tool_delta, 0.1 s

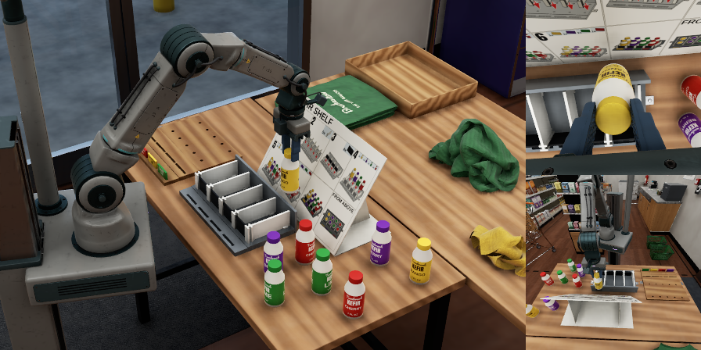R 70 1232 1847, -1 100 0, 52 0 -85, 33. Base. Camera 1438, 0 58 82, 100 0 0

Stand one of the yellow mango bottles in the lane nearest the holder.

R492441493500500500494 B500500500
